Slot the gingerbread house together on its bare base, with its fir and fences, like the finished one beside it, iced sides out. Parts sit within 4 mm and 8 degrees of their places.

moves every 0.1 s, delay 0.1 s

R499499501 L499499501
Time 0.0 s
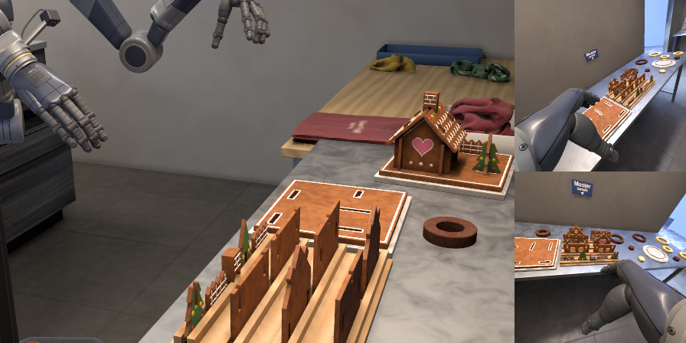C519 R423584539535590524565495424096t515488623i521606624m504606625r487607622l472604602e367595595 L487558625487589456431524569096t515512623i521394624m504394625r487393622l472396602e427574687

B502498500
B506493499
B512486498
B519479498
R501502496 B525473498
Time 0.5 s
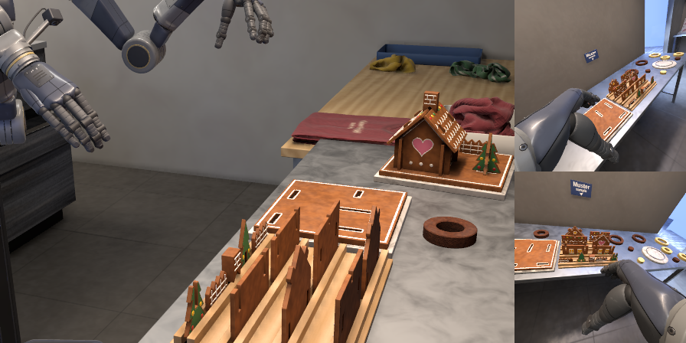C519 R425584535536590524564495424096t515488623i521606624m504606625r487607622l472604602e369595592 L490558621487589455432524569096t515512623i521394624m504394625r487393622l472396602e430574684

B530468497
B534463496
L499500499 B537458495
B540454495
B543452495
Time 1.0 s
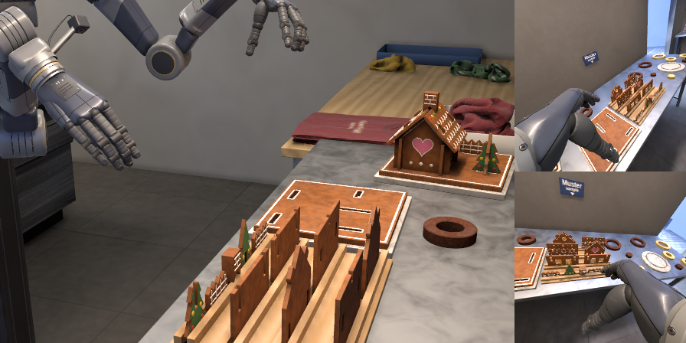C519 R442584512536590524563495423096t515488623i521606624m504606625r487607622l472604602e385595572 L508558597486589456433524570096t515512623i521394624m504394625r487393622l472396602e447574663

B545451495
B545450495
B544450495
B543452495
B542454495
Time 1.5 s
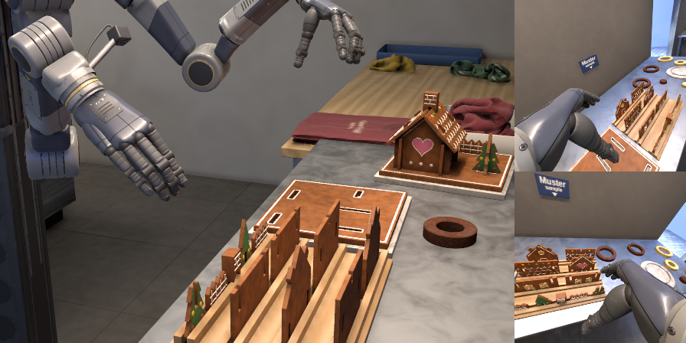C519 R463585481536590523562496421096t515488623i521606624m504606625r487607622l472604602e407595542 L531558565485589456434524571096t515512623i521394624m504394625r487393622l472396602e471574632

B539457495
B535461495
B531466496
B526471497
B521477498
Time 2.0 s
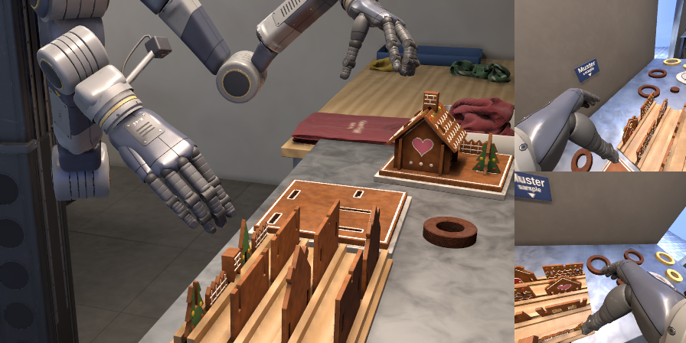C519 R479585456536590523560496420096t515488623i521606624m504606625r487607622l472604602e425595517 L548558538484589457435524573096t515512623i521394624m504394625r487393622l472396602e491574606

B515483498
B509490499
hold
hold
hold
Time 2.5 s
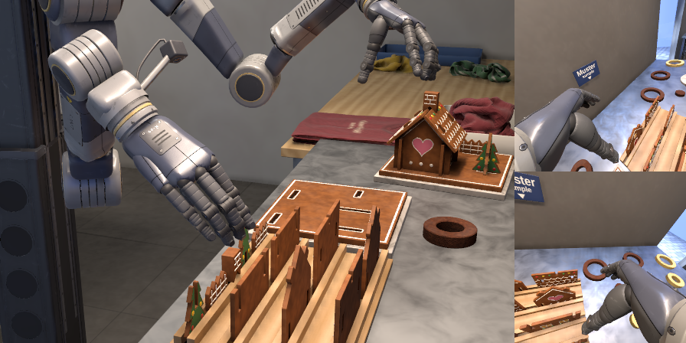C519 R484585449537590522560496420096t515488623i521606624m504606625r487607622l472604602e431595509 L553558531484589457436524573096t515512623i521394624m504394625r487393622l472396602e497574597

hold
hold
hold
hold
hold
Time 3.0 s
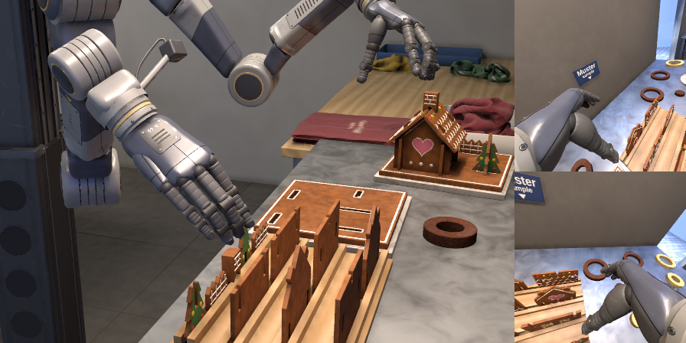C519 R484585449537590522560496420096t515488623i521606624m504606625r487607622l472604602e431595509 L553558531484589457436524573096t515512623i521394624m504394625r487393622l472396602e497574597

hold
hold
hold
Rr500498500
Ri501500500m501500500r500475500l501490505
Ri502500500m502500500r501445484l504460505
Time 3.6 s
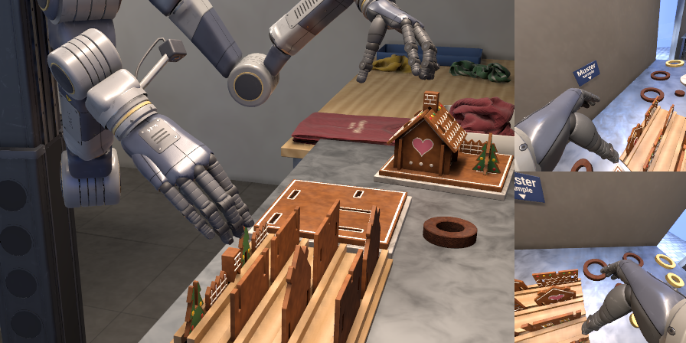C519 R484584449537590522560495420096t515488623i521606624m504606625r487606622l472604602e431595509 L553558532484589457436524573096t515512623i521394624m504394625r487393622l472396602e497574597

Ri502500500r502442458l507438483
Rr502463446l506449456
Rr501488463l503477457
Rl500498477
Rr500501497l500501494
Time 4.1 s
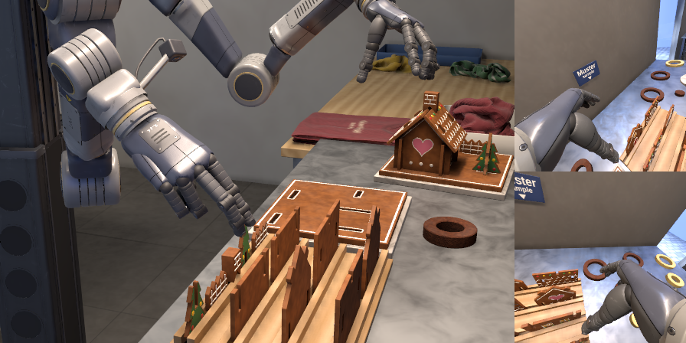C519 R484584449537590522560495420096t515488623i523606624m506606625r489540570l479537569e431595509 L553558532484589457436524573096t515512623i521394624m504394625r487393622l472396602e497574597

R499498499t500505501i500492501m500495500r501501499l500501496 L499500503500499500500
R499491493t500512501i500485501m500488500 L499502511500497501500
R499483488499499501500t500512501i501486500m500488500 L499505522500494502500
R502479489495495504500t500513500i501489500m500488500 L499508534500490503500
R506480496491492508500t500512500i500488500m500488500 L499510543500486504500
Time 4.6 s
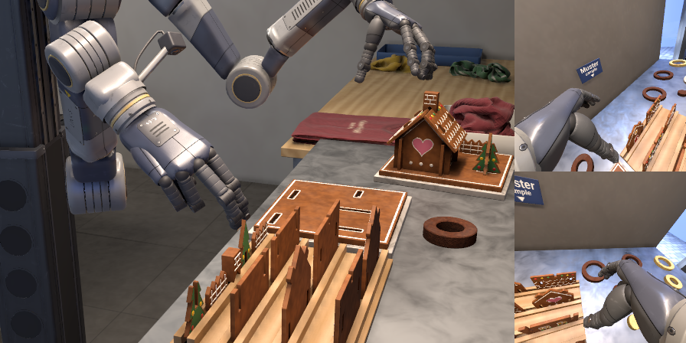C519 R484581446536591522561495421080t515498624i523591625m506596625r490541566l478539560e436595501 L553559536485588456432523569096t515512623i521394624m504394625r487393622l472396602e496576599

R509488510490491510500t500513500i500487500m501488500 L499511547500485504500
R510498522489491510500t500512500i500488500m501488500 L499512549500485505500
R510505529488490509500t500511500i500489500m500488500 L498512550500485505500
R510508532489490509500t500510500i500495500m500488500 L498512550500485505500
R510510533489491510500t500508500i500496500m500495500 L499512548500484505500
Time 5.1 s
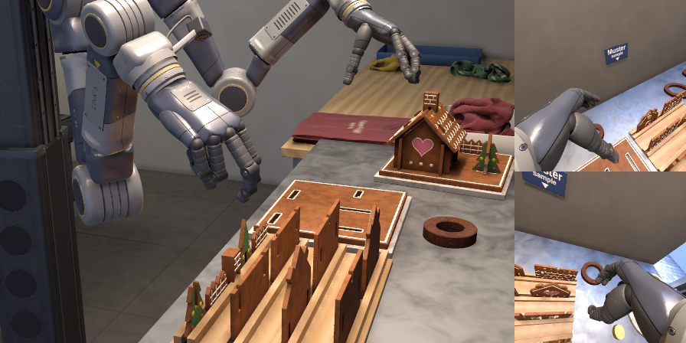C519 R488577452516598508574493433043t515517624i524573625m507577625r491541566l478539560e440595495 L554566562491587452413516547096t515512623i521394624m504394625r487393622l472396602e486583607

R511512534489490510500t500503500i500498500m500496500 L499512547500484505500
R512514535489490510500t500499500i500499500m500499500 L499511547500485504500
R512514538489490509500t500504499i500497499m500496499r500500499l501500499 L499512548500485504500
R513515542489491508500t500501500i500499500m500499500 L499512547500485505500
R514517545490492508500t500506499i500497500m500497499 L499511546501485505500
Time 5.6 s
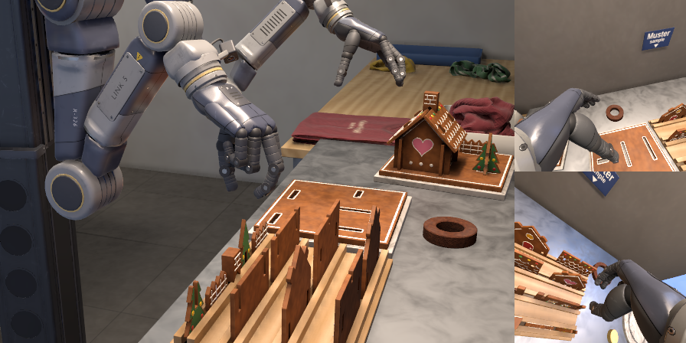C519 R495584471497599488587496450031t515523624i524569625m506569625r491541566l479539560e429595503 L554573588498586450402508518096t515512623i521394624m504394625r487393622l472396602e478587611

R514518546492493506500t501510498i499495499m500495499r499500497l500500497 L499510542501487504500
R514518546494495504500t500499500i500501500m500501500r500500501l500500501 L499509536500489503500
R514519546495496503500l500500501 L499506526500492503500
R514519545495496502500r500500502 L499504516500494502500
R514521544496497502500 L499501507
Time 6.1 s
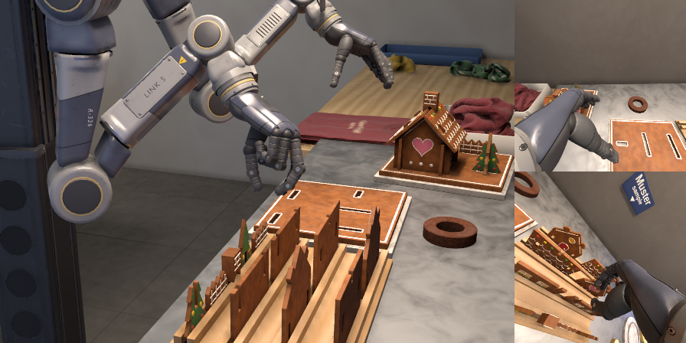C519 R503594496489595472592499461025t515527624i524567625m506568625r490540566l479539559e430595499 L555578610503586450400501495096t515512623i521394624m504394625r487393622l472396602e476588615

R513523541497497502500
R510525533497497502500
R506525523498498501500
R503520512
R500514503
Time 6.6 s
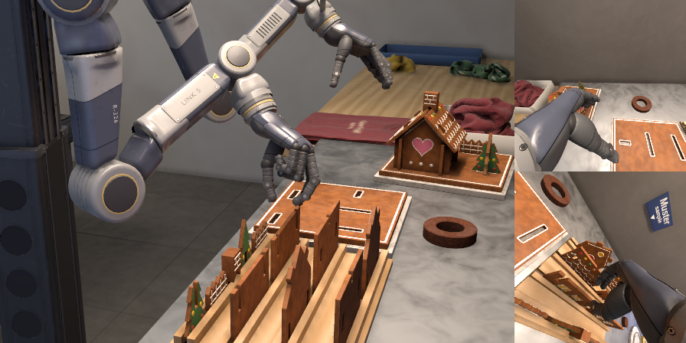C519 R510607516487592464594500466029t515525624i524569625m506569625r490540566l479539560e440595497 L555579612504586450400500493096t515512623i521394624m504394625r487393622l472396602e476588615

R499507499
R499502499
L499500499
hold
hold
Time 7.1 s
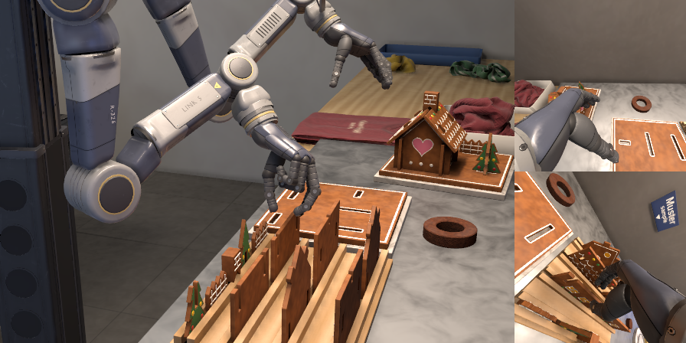C519 R511611517487593465594500466029t515525624i524569625m506569625r490540566l479539560e438595497 L555579612504586450400500493096t515512623i521394624m504394625r487393622l472396602e476588615

hold
R498499499 L498499499
R498499498 L497498499
hold
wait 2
R499506498t500504500i500496500m500496500
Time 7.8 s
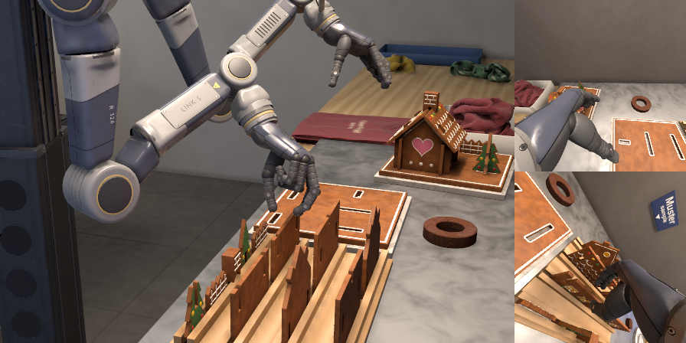C519 R510611517487593465594500466029t515525624i524569625m506569625r490540566l479539560e438595497 L554578612504586450400500493096t515512623i521394624m504394625r487393622l472396602e476588615

R499512497
R499516498499500500500t500504500i500495500m500496500
R499517499t500503500m500497500
R498515499i500499500m500499500
R498512499t500507498i499497499m500496499r500500498l500500498
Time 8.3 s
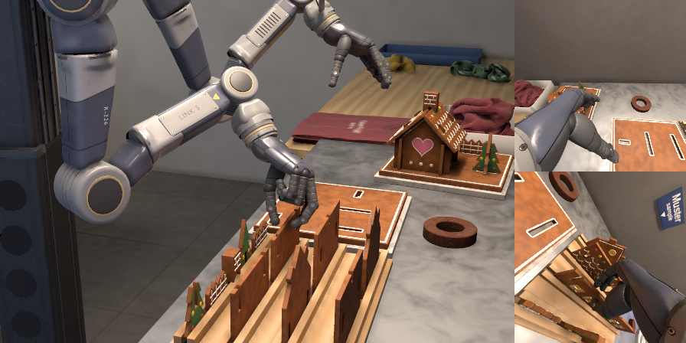C519 R510618516487592464594500466020t515529624i524563625m506564625r490540566l479539560e434595497 L554578612504586450400500493096t515512623i521394624m504394625r487393622l472396602e476588615

R499507500t500501500i500499500m500499500r500499500l500500499
Rt500506499i500496499m500497499r500500499l500500499
Rt500499500i500501500m500500501r500500501l500500501
Rt500506498i500498499m500497499r500501499l500500499
Rt500503501i498497500m499496500r500500501l500500501
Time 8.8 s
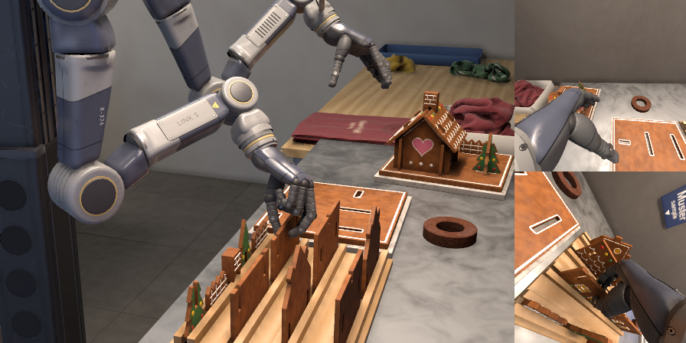C519 R510621516487592464594500466011t515534623i524560624m506561625r490540565l479539559e432595497 L554578612504586450400500493096t515512623i521394624m504394625r487393622l472396602e476588615

Rt501507500i498493498m499493497
Rt501508499i498493497m499493496
Rt502512497i499493497m499493496
Rt502513496i499493497m499493496
hold
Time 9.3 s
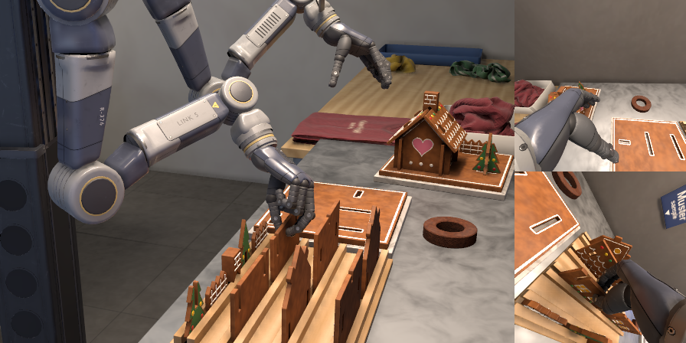C519 R510621516487592464594500466003t516538624i521556623m505556623r490540566l478539560e432595497 L554578612504586450400500493096t515512623i521394624m504394625r487393622l472396602e476588615

hold
hold
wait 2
R499495499
R499489499
R499485500
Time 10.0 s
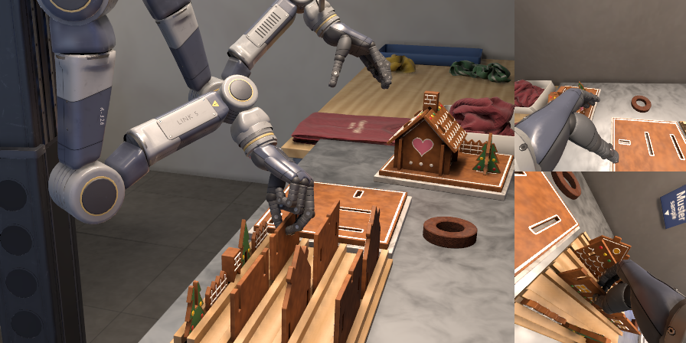C519 R510620516487592464594500466002t515539624i521556623m504556622r490540566l478539560e432595497 L554578612504586450400500493096t515512623i521394624m504394625r487393622l472396602e476588615

R499483500
R499484500
R499487500
hold
R499498499
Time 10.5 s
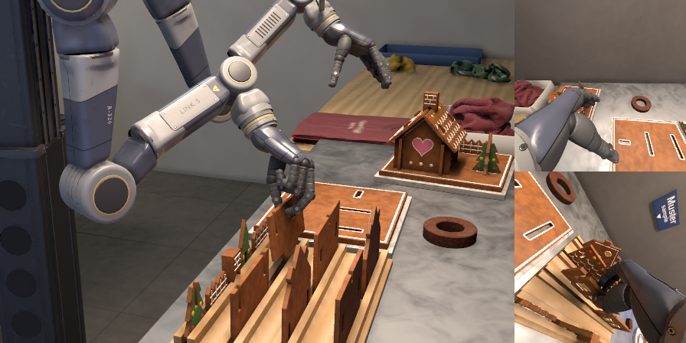C519 R510612516487592464594500466002t516538624i521556623m504555622r490540566l478539560e436595497 L554578612504586450400500493096t515512623i521394624m504394625r487393622l472396602e476588615

hold
hold
R500488501500498500500
R502476503501495500500
R506472507501490501500
R508474511500484502500
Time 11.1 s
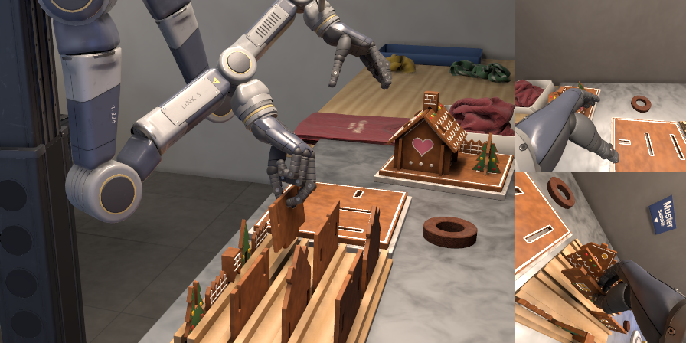C519 R511607517489593464595500470002t516538624i521556623m504555622r490540566l478539560e440595497 L554578612504586450400500493096t515512623i521394624m504394625r487393622l472396602e476588615

R509478513500482502500
R509482513501481502500
R509485513501481502500e516497497
R509488513501481501500e516497496
R510490512501481501500e514497497
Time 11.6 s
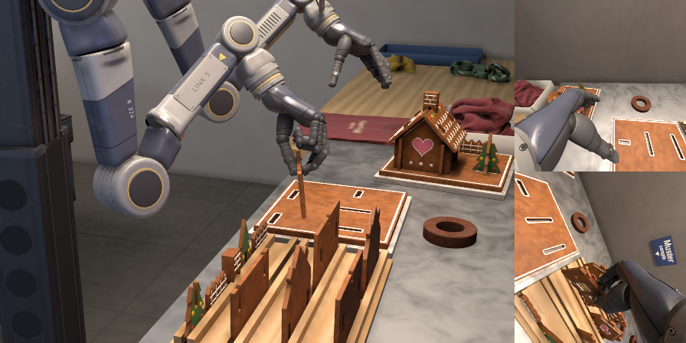C519 R517596524497593462600504503002t516538624i521556623m504555622r490540566l478539560e450594497 L554578612504586450400500493096t515512623i521394624m504394625r487393622l472396602e476588615

R510490512501482502500e513496499
R509491513501482502500e513496499
R509492513501481501500
R510492512500481501500
R510492513500481501500 L499499499
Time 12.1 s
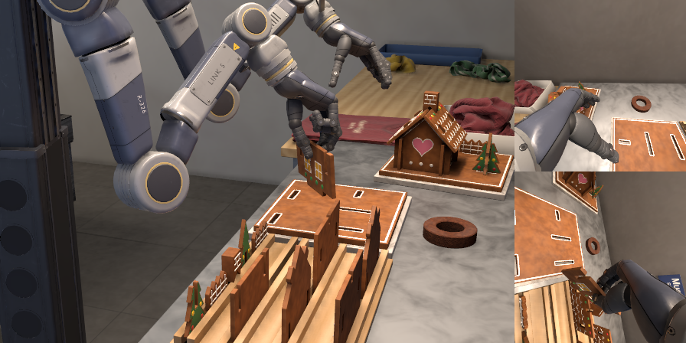C519 R523591531508593464592507539002t516538624i521556623m504555622r490540566l478539560e458592496 L554578612504586450400500493096t515512623i521394624m504394625r487393622l472396602e476588615

R509494513500482502500
R509496512499482502500
R509498512499481501500
R510499512500481501500
R509502512500481501500
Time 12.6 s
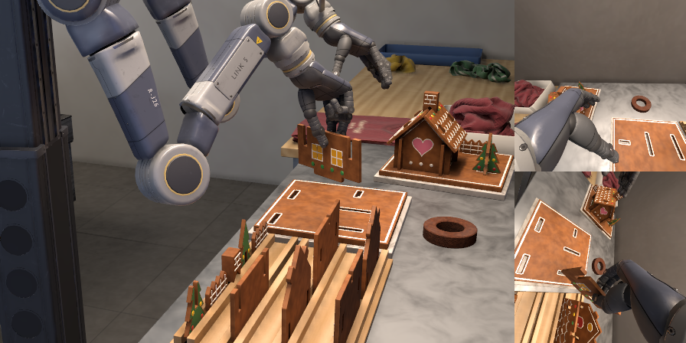C519 R530588539517593467572511569002t516538624i521556623m504555622r490540566l478539560e466589495 L555578612504586450400500493096t515512623i521394624m504394625r487393622l472396602e476588615

R509506512499481501500
R510512512499482502500
R510519512500482502500
R508530511500483501500
R506540509500486500500
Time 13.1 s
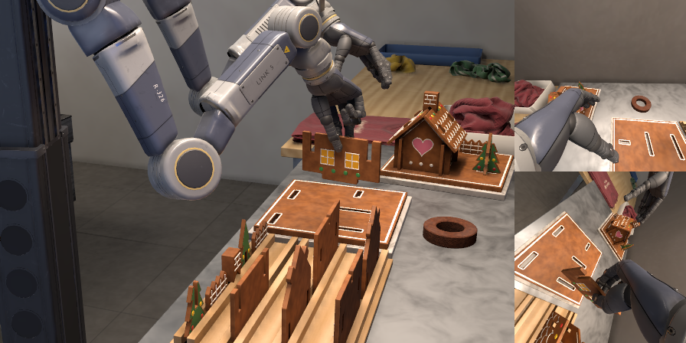C519 R536594546525593474542514590002t516538624i521556623m504555622r490540566l478539560e470587494 L554578612504586450400500493096t515512623i521394624m504394625r487393622l472396602e476588615

R503541505500492500500
R500536502500496500500
R499526500
R499517499
R499508499
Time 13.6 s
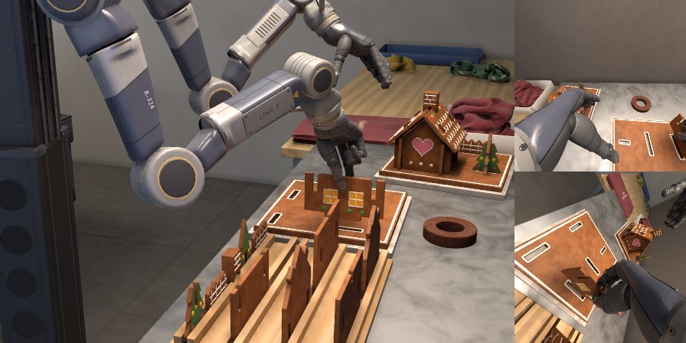C519 R539614549528593477528515595002t516538624i521556623m504555622r490540566l478539560e463590493 L554578612504586450400500493096t515512623i521394624m504394625r487393622l472396602e476588615

hold
hold
hold
R499500499499500500500
R498502499
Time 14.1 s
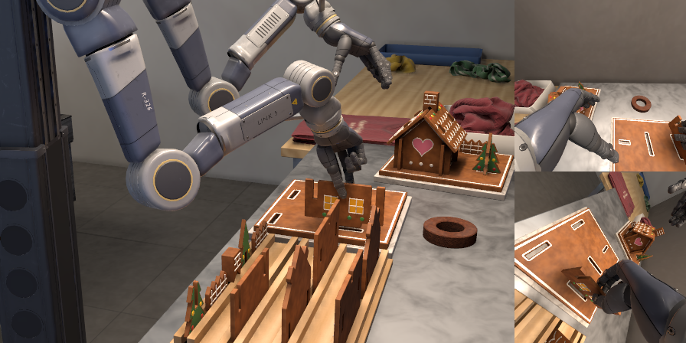C519 R539616549528593477528515595002t516538624i521556623m504555622r490540566l478539560e462590493 L554578612504586450400500493096t515512623i521394624m504394625r487393622l472396602e476588615

R498503499499500501500
R499504499
R499504500
R499505500
R499506499
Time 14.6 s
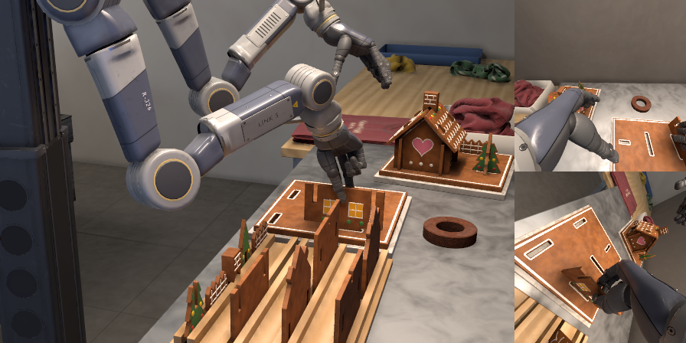C519 R539618549527593476528517595002t516538624i521556623m504554622r490540566l478539560e462590494 L554578612504586450400500493096t515512623i521394624m504394625r487393622l472396602e476588615

R499506499
hold
hold
hold
Rt501506498i500497499m500497499
Rt499500500i500499500m500499500
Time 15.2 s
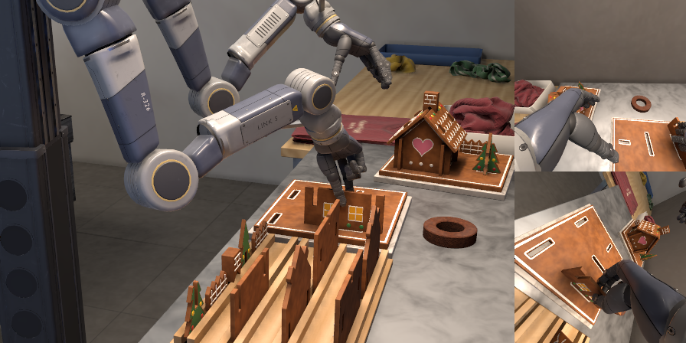C519 R539620549527593476528517595002t516538624i521556623m504554622r490540566l478539560e461590494 L554578612504586450400500493096t515512623i521394624m504394625r487393622l472396602e476588615

R498499500t500499500i500502500m500502500
Rt500498500i500503500m500503500
Rt500497500i500504500m500504500
Rt500489499i500509501m500509501
Rt500490500i501508502m501509503
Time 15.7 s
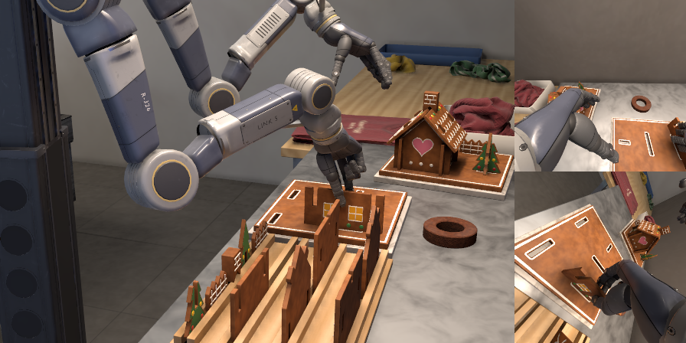C519 R539620549527593476528517595010t516534624i521560623m504558622r490540566l478539560e461591494 L555578612504586450400500493096t515512623i521394624m504394625r487393622l472396602e476588615

Ri502506502m501507503
R500497499m502504502
R501489499i501501500m501503501
R502480498t499499500i501501500
R501474494500497500500
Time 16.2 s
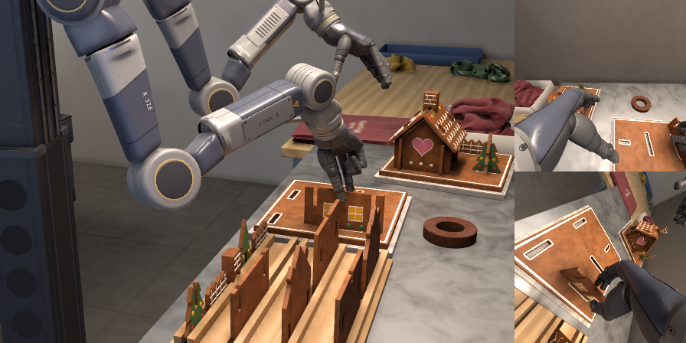C519 R539617549527593476528517595028t516525624i523568625m506568625r490540566l478539560e462590494 L554578612504586450400500493096t515512623i521394624m504394625r487393622l472396602e476588615

R498472488501493500500
R491478478502489500500
R484488470502485499500
R481495467502483499500
R480498467502482500500
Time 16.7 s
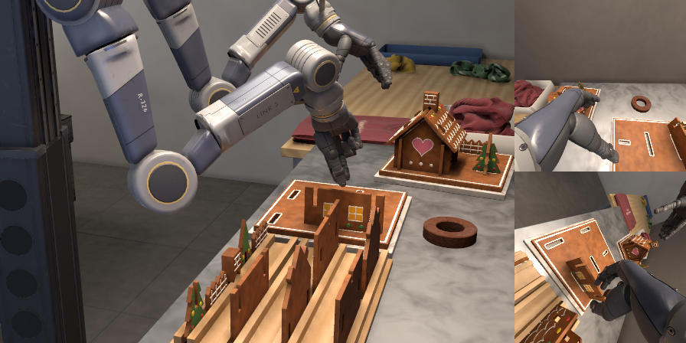C519 R535606538532593484509514599029t515525624i524568625m506569625r490540566l478539560e461590490 L554578612504586450400500493096t515512623i521394624m504394625r487393622l472396602e476588615

R480499468501482500500
R481499468501482500500
R481499468502482500500
R481499468502482500500
R481499467501483500500
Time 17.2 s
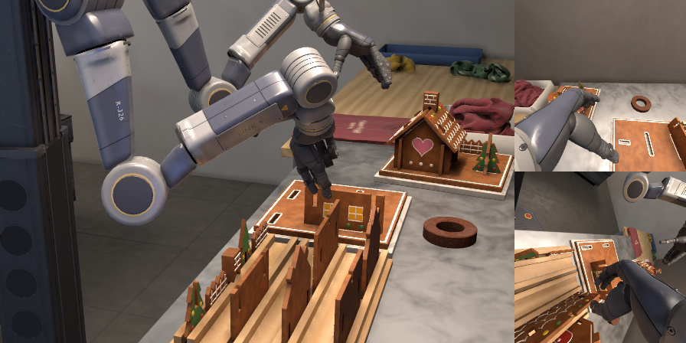C519 R524605522536593500475510596029t515525624i524568625m506569625r490540566l478539560e453592487 L554578612504586450400500493096t515512623i521394624m504394625r487393622l472396602e476588615

R481499467501483501500
R482499469501483501500e500497486
R484499471501484501500e499493474
R484499471501484501500e497487458
R482499468501483502500e494481449
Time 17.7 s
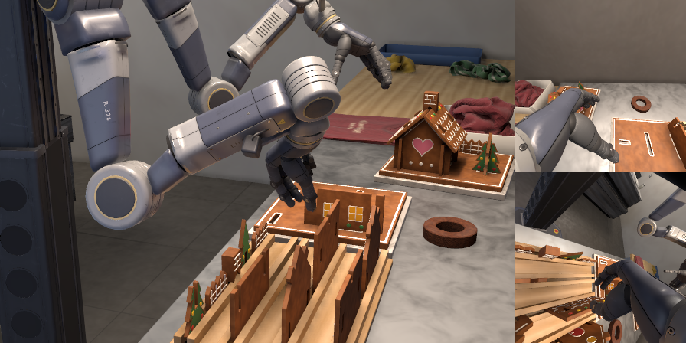C519 R515605505534593514445508583029t515525624i524568625m506569625r490540566l478539560e450591480 L554578612504586450400500493096t515512623i521394624m504394625r487393622l472396602e476588615

R481499467502482502500e493477448
R482499468502483502500e493474452
R482499469501483502500e493471456
R482499469501482501500e493468460
R482499469502482501500e494467464
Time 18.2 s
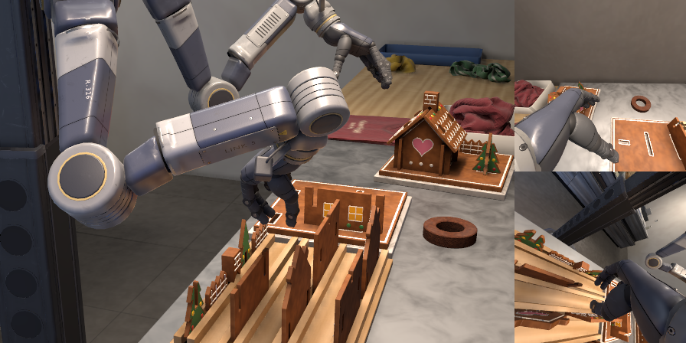C519 R504604488525593526420504560029t515525624i524568625m506569625r490540566l478539560e445578454 L554578611504586450400500493096t515512623i521394624m504394625r487393622l472396602e476588615

R482500469502483502500e495466468
R484505473501485501500e496468474
R487512478501487501500e498472480
R491515486501491501500e501479486
R496514494e502486491
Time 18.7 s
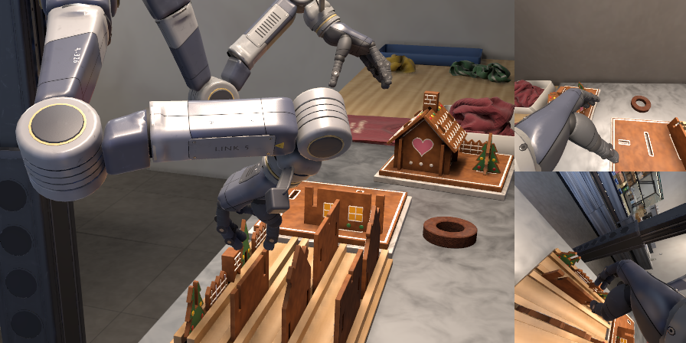C519 R495608474514593535407500536029t515525624i524568625m506569625r490540566l478539560e442561437 L554578611504586450400500493096t515512623i521394624m504394625r487393622l472396602e476588615

R499509499e502492496
R499503501
R499500501
hold
hold
hold
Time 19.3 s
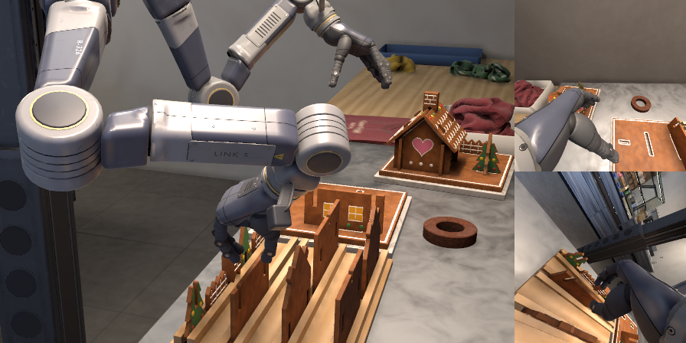C519 R495611473513593535406500534029t515525624i524568625m506569625r490540566l478539560e442557435 L554578611504586450400500493096t515512623i521394624m504394625r487393622l472396602e476588615

hold
R500500502
hold
R499499501
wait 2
R499506500t500505500i500495500m500495500e502495497
R498512500e504491495
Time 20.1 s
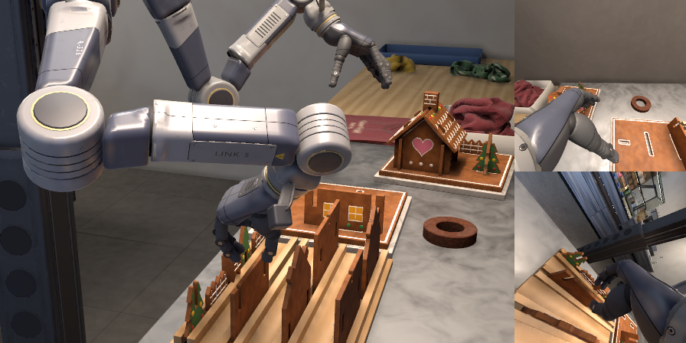C519 R495611473513593535406500534029t515525624i524568625m506569625r490540566l478539560e442557435 L554578611504586450400500493096t515512623i521394624m504394625r487393622l472396602e476588615

R498515500t500505500i500495500m500495500e506491496
R499516500i500499500m500499500e506492497
R499515500t501508498i499496499m500496498r500500498l501500498e505497499
R499511501t500501500i500499500m500499500r499500500l501500500
R499505501t500505498i500496499m500496499r500500499l500500499
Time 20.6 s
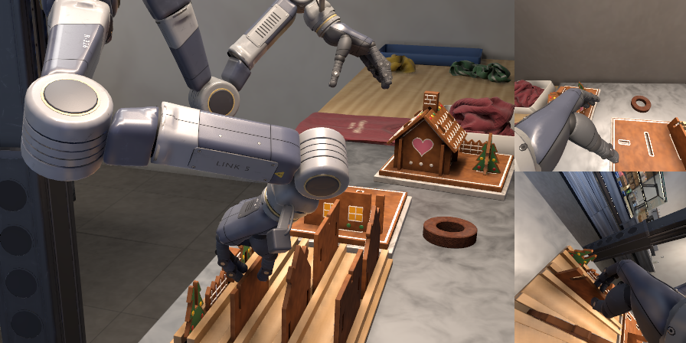C519 R495620473513593535406500534016t515532624i524563625m506563625r490540566l479539559e444553433 L554578611504586450400500493096t515512623i521394624m504394625r487393622l472396602e476588615

R499501501t500497501i500501501m500501501r500500501l500500501
hold
hold
Rt500505501i498497500m499496500
Rt501511498i498493498m499493497
Rt501512497i498493498m499493497
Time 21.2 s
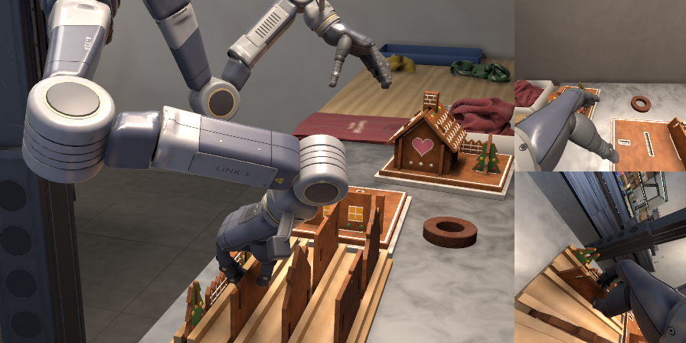C519 R495621473513593535406500534014t515532625i523562626m506561625r490540566l479539559e444554434 L554578611504586450400500493096t515512623i521394624m504394625r487393622l472396602e476588615

Rt502514496i499493498m499493497
Rt502515495i499493497m499493496
Rt502516494
Ri500493497
hold
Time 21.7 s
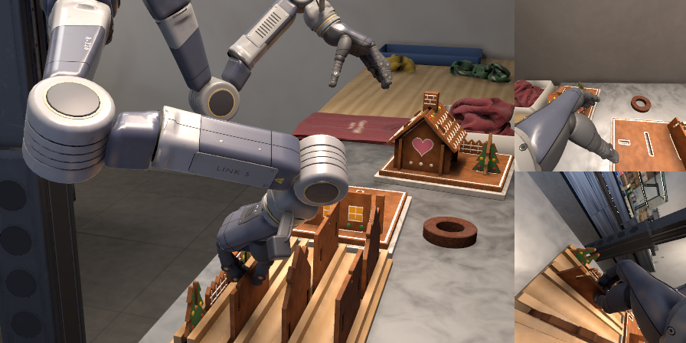C519 R495621473513593535406500534002t516539624i521557624m503557623r490540566l479539559e444554434 L554578611504586450400500493096t515512623i521394624m504394625r487393622l472396602e476588615

Rm501493497
hold
hold
R499495500
R499489500
R499485500
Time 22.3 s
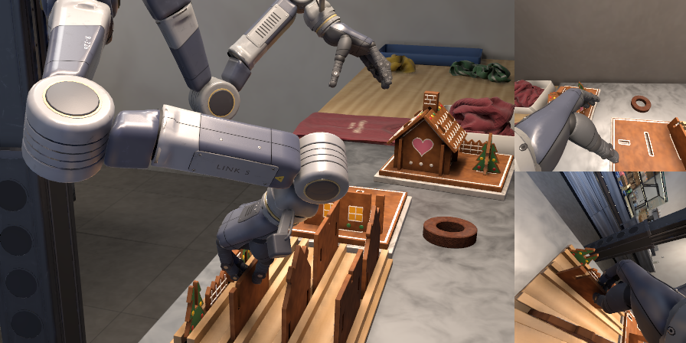C519 R495620473513593535406500534002t516540624i522557624m504557623r490540566l479539559e444554434 L554578611504586450400500493096t515512623i521394624m504394625r487393622l472396602e476588615

R499483501
R499484501
R499487500
R499493501
hold
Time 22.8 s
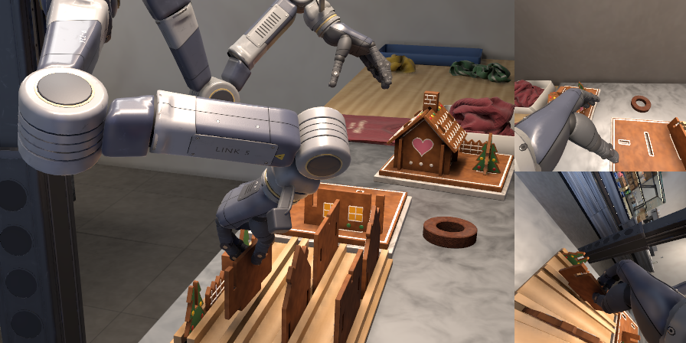C519 R495612473513593535406500534002t517540623i522557625m504556623r490540566l479539559e443551432 L554578611504586450400500493096t515512623i521394624m504394625r487393622l472396602e476588615

hold
R499488501e502494498
R500476503500501500500e502486495
R504466511499504500500e506474491
R509460522499509500500e509477493
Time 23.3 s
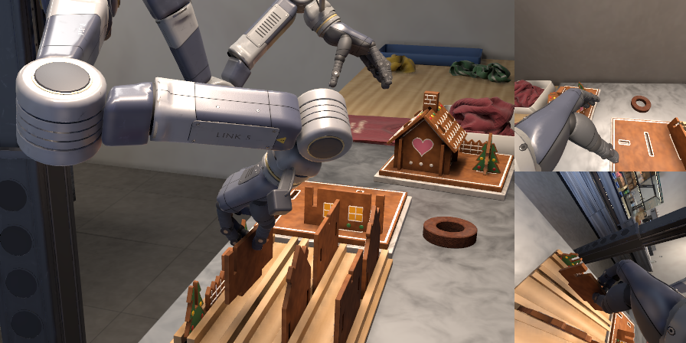C519 R495605474514593535407500536002t517540623i522557625m504556623r490540566l479539559e443548431 L554578611504586450400500493096t515512623i521394624m504394625r487393622l472396602e476588615

R514465532500513500500e511489498
R518475540500516500500e515498502
R520484543500518500500e516503504
R520491544500519499500e517511508
R519496543500519499500
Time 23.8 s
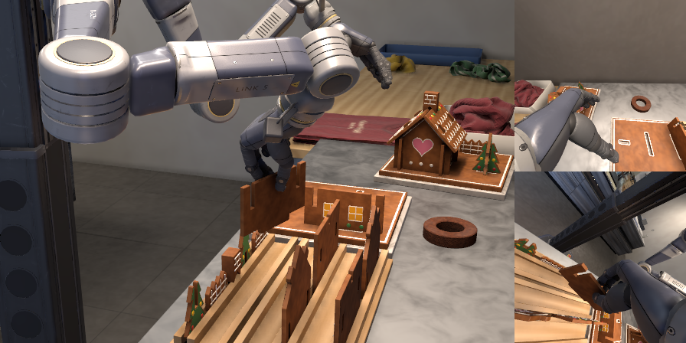C519 R506591493522593528420501561002t517540623i522557625m504556623r490540566l479539559e451542430 L554578611504586450400500493096t515512623i521394624m504394625r487393622l472396602e476588615

R519499543501519500500
R520500544500518500500
R521501544500518499500e525504511
R521501544500519499500e526501512
R521501544500519499500e529500515
